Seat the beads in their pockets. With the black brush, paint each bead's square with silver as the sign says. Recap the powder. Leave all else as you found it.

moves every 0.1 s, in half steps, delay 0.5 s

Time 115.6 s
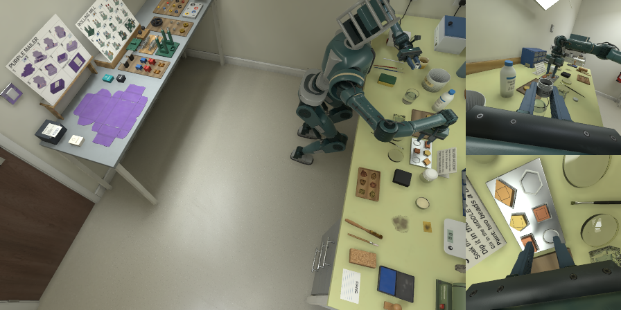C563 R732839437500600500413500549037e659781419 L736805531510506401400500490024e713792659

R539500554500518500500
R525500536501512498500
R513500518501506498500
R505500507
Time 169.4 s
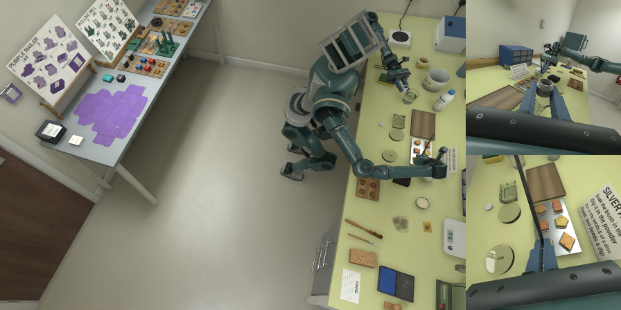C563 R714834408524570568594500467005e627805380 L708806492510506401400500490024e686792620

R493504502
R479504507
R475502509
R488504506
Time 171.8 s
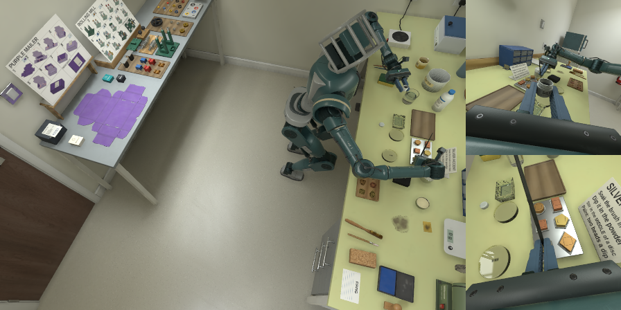C563 R715837409525570567594499467005e628806380 L708806493510506401400500490024e686792620

R496502505
R481502508
R475504509
hold
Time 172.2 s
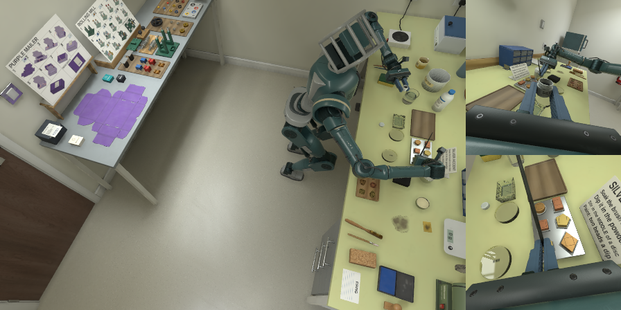C563 R718838409523570568594501467005e631806382 L708805493510506401400500490024e686792620

R504504498
R518504494
R525504491
hold
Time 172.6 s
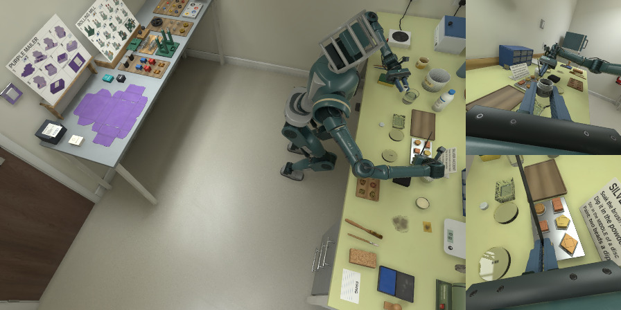C563 R716838410524570567594499467005e628807381 L708805493510506401400500490024e686792620

R497502500
R483502505
R475502509
R486502504
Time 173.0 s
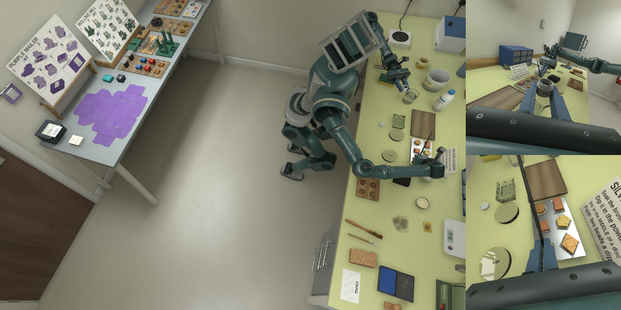C563 R718838410523570568594501467005e631807382 L708805493510506401400500490024e686792620

R504502498
R514500496
R511496496
R504488498
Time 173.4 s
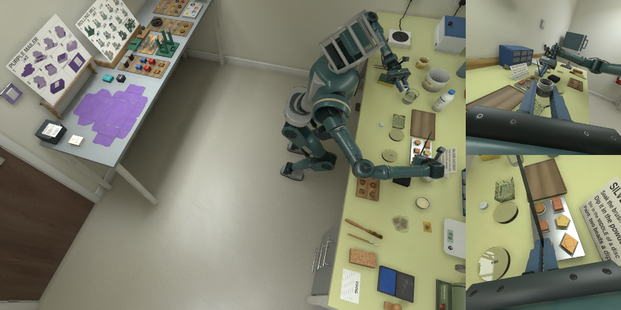C563 R716838410524570567594500467005e628807381 L708806493510506401400500490024e686792620

R500480500
R500482500
hold
hold
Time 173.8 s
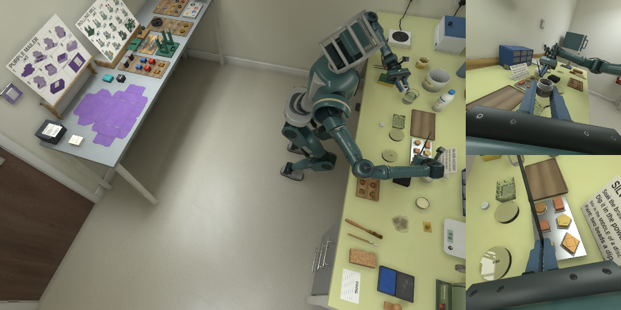C563 R717838410523570568594501467005e630807381 L708806492510506401400500490024e686792620

hold
R499492502
R496484502
R495478503
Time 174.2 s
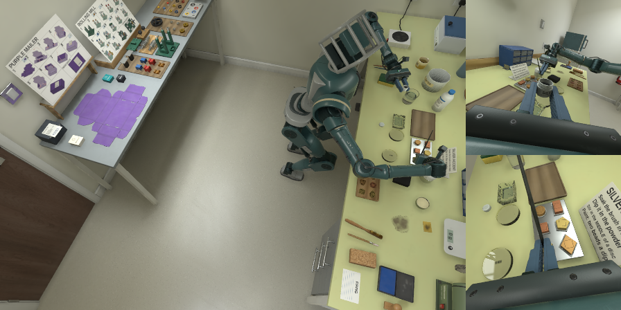C563 R717835410524570568594500467005e630806381 L708805492510506401400500490024e686792620

R496480502
R499488502
hold
hold
hold
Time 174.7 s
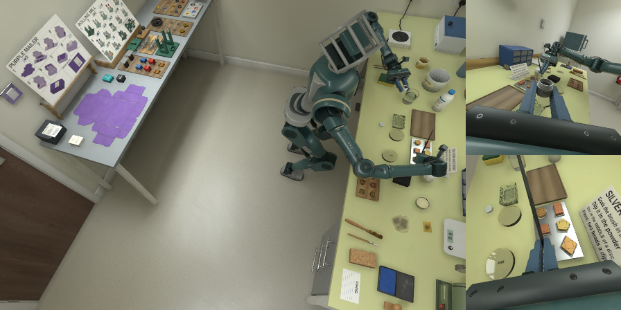C563 R716833410524570568594500467005e629805381 L708805493510506401400500490024e686792620

R500502500
R501508498
R505510497
R510508497
R514504496
R518502494
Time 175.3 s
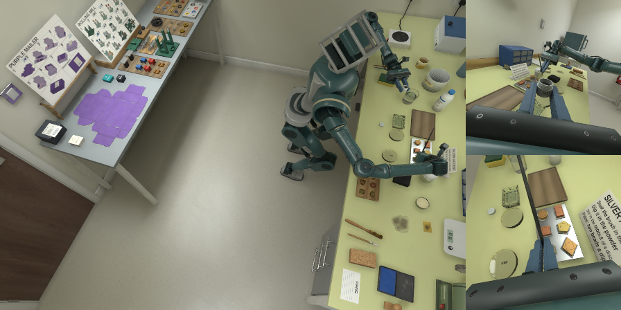C563 R716831411524570568594500467005e629804381 L708805493510506401400500490024e686792620

R510504497
R492504504
R478504505
R475502506
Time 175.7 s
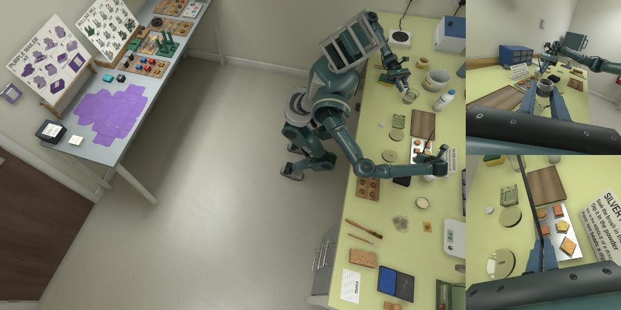C563 R717832410523570568594501467005e631805381 L708805493510506401400500490024e686792620

R486502504
R506504499
R521504493
R525504491
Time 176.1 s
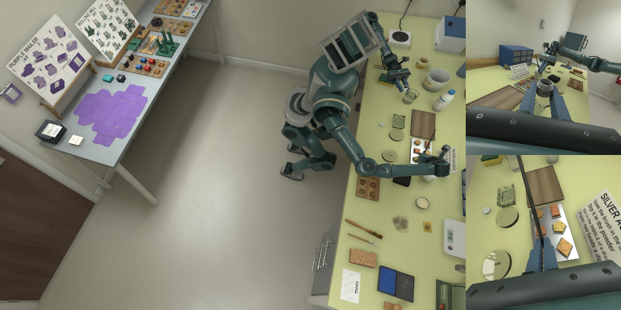C563 R718833410524570568594500467005e630805381 L708806493510506401400500490024e686792620

R514504496
R495502503
R479502507
R477504507
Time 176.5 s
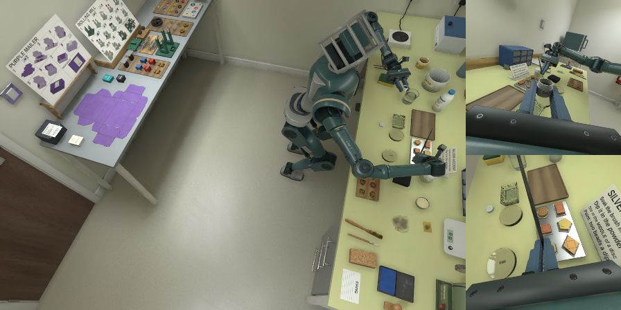C563 R717834410524570568594500467005e630805381 L708805493510506401400500490024e686792620

R486504504
R505504494
R517504488
R521504486
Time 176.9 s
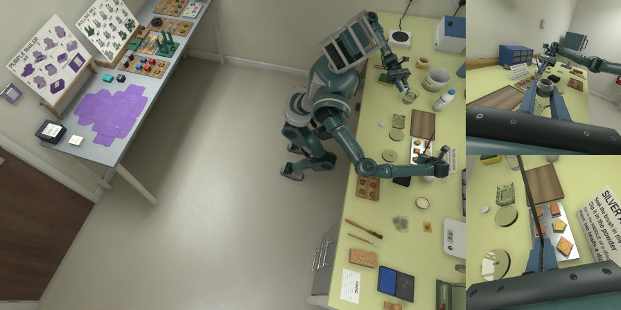C563 R718835410524570568594500467005e630805381 L708806493510506401400500490024e686792620

hold
R494504501
R479504507
R475504509
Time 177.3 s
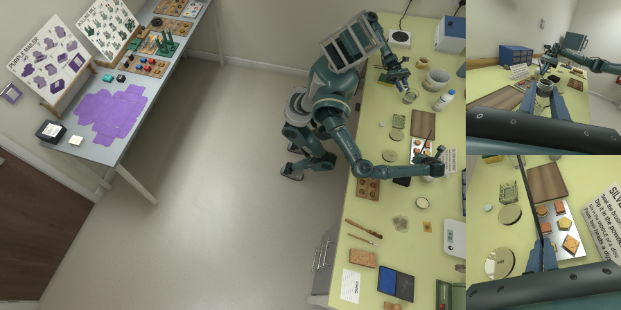C563 R717835410524570568594500467005e630806381 L708805493510506401400500490024e686792620

R486504504
R507504498
R521504493
R525504491
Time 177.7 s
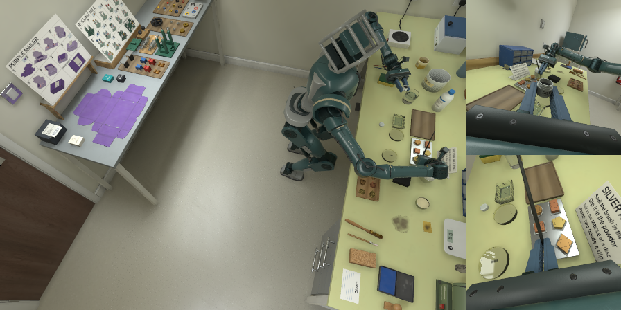C563 R717836409524570568594500467005e629806381 L708806493510506401400500490024e686792620

R512502494500500500500
R493502502
R479504507
R477504507
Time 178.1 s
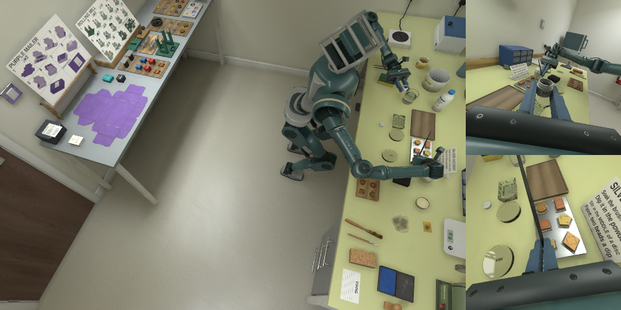C563 R716837409524570568594500467005e630806381 L708805493510506401400500490024e686792620

hold
R507502495
R519504489
R521504486
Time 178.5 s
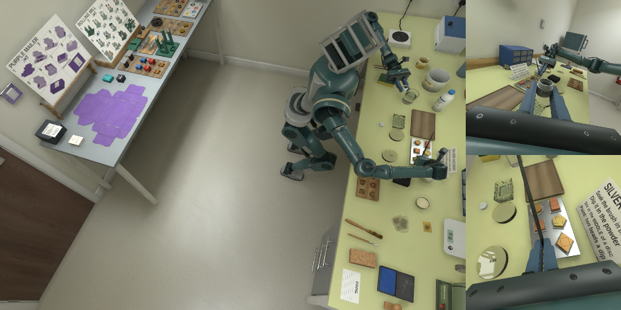C563 R717838409523570568594500467005e629807381 L708806493510506401400500490024e686792620

R510504490
R493504499
R481504505
R477502507
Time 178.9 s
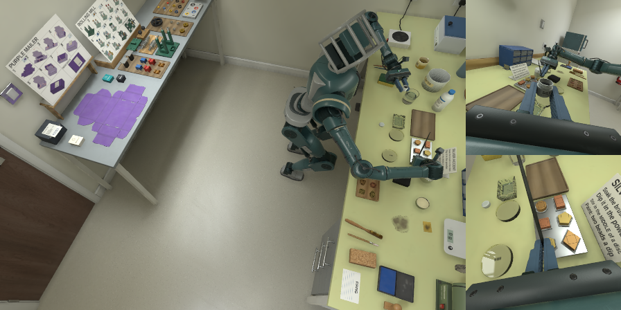C563 R716838408524570568594500467005e630807381 L708805493510506401400500490024e686792620

R486504504
R506504499
R521504493
R525504491
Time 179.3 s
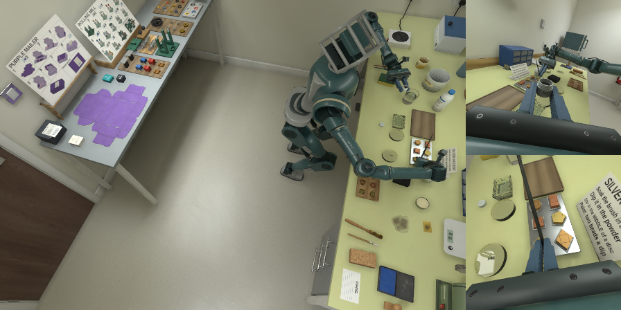C563 R717839407524570568594501467005e629807381 L708806493510506401400500490024e686792620

R514504496
R495504503
R479504507
R475504509
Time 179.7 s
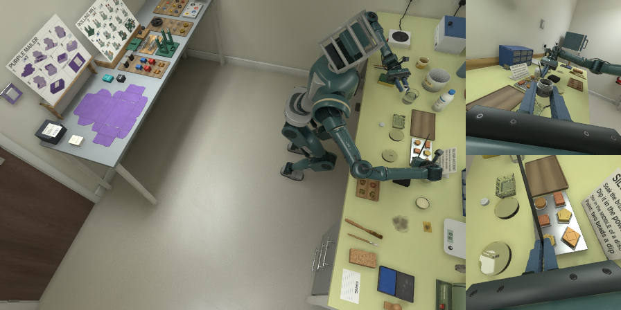C563 R716840408523570568594501467005e630807381 L708805492510506401400500490024e686792620

hold
R507502498
R514502496
R510496497
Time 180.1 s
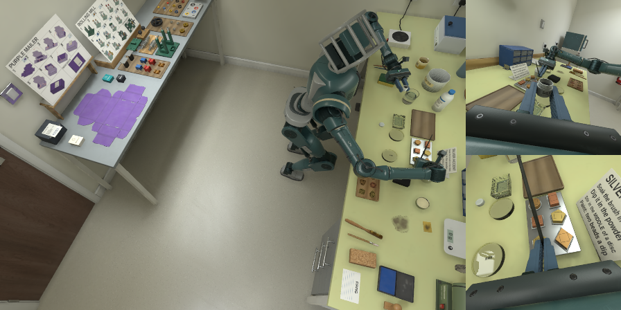C563 R717841407524570568594500467005e629808381 L708806493510506401400500490024e686792620

R504490501
R502484504
R501486506
R500492503
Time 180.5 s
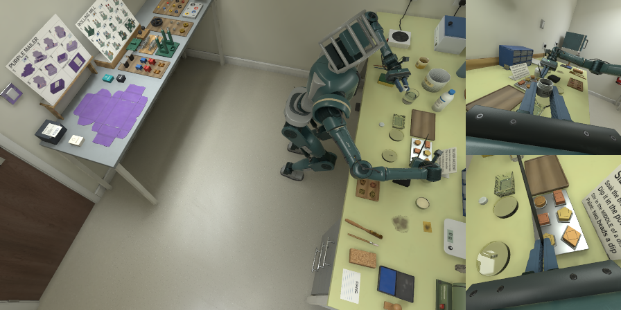C563 R716842408523570568594501467005e629808381 L708805493510506401400500490024e686792620

hold
hold
R500486500
R499474502500498500500
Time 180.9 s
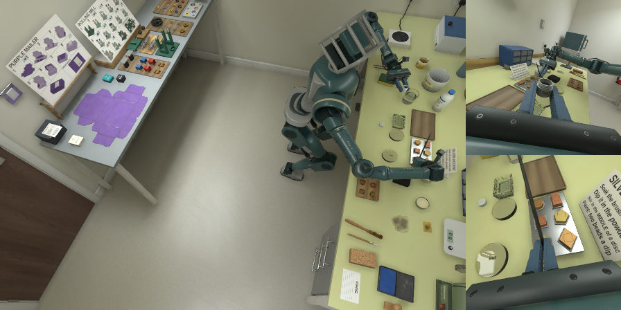C563 R717839408524570568594500467005e630807381 L708805493510506401400500490024e686792620

R495468506494492498500
R492470514487484497500
R485484519481476495500
R484498523479470494500
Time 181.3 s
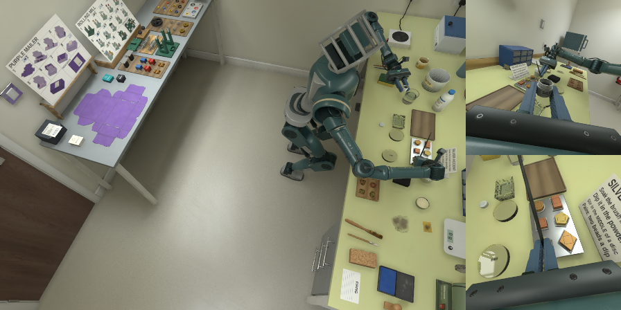C563 R717838408523570568594501467005e630807381 L708806492510506401400500490024e686792620

R484506523479470494500
R484506523477470494500
R484506523477470494500
R484506523477470494500
